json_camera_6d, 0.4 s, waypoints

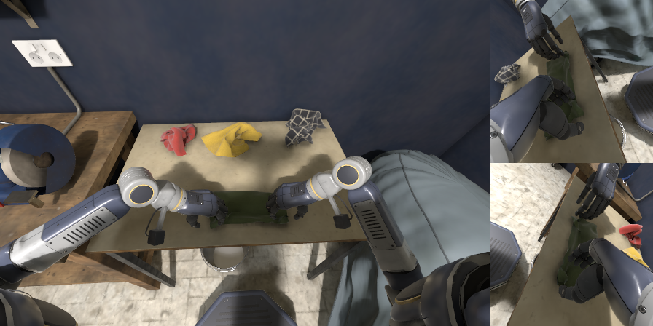R 122 157 584, 1 65 76, -99 -8 8, 50, tips 15 15 124, 21 80 126, 4 80 126, -13 80 122, -28 82 109. L -106 174 570, 0 65 76, -97 18 -15, 49, tips 15 -15 124, 21 -79 126, 4 -79 126, -13 -80 121, -28 -81 110. Base. Head -3 50. Camera 1403, 0 -64 -77
{"right": {"position": [0.122, 0.157, 0.584], "rotation": [-0.108, 0.755, -0.647, -0.994, -0.078, 0.075], "gripper": 0.050, "thumb": [0.015, 0.015, 0.124], "index": [0.021, 0.080, 0.126], "middle": [0.004, 0.080, 0.126], "ring": [-0.013, 0.080, 0.122], "little": [-0.028, 0.082, 0.109]}, "left": {"position": [-0.106, 0.174, 0.570], "rotation": [0.229, 0.742, -0.630, -0.974, 0.175, -0.146], "gripper": 0.049, "thumb": [0.015, -0.015, 0.124], "index": [0.021, -0.079, 0.126], "middle": [0.004, -0.079, 0.126], "ring": [-0.013, -0.080, 0.121], "little": [-0.028, -0.081, 0.110]}, "base": [0.000, 0.000, 0.000], "head": [-0.054, 0.872]}

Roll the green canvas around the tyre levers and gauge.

{"right": {"position": [0.123, 0.129, 0.596], "rotation": [-0.551, 0.638, -0.538, -0.835, -0.419, 0.357], "gripper": 0.066, "thumb": [0.015, 0.007, 0.124], "index": [0.021, 0.087, 0.126], "middle": [0.004, 0.088, 0.126], "ring": [-0.013, 0.087, 0.122], "little": [-0.028, 0.089, 0.109]}, "left": {"position": [-0.116, 0.142, 0.585], "rotation": [0.649, 0.582, -0.490, -0.761, 0.493, -0.422], "gripper": 0.066, "thumb": [0.015, -0.006, 0.124], "index": [0.021, -0.087, 0.126], "middle": [0.004, -0.088, 0.125], "ring": [-0.013, -0.088, 0.121], "little": [-0.027, -0.089, 0.109]}, "base": [0.000, 0.000, 0.000], "head": [-0.055, 0.871]}
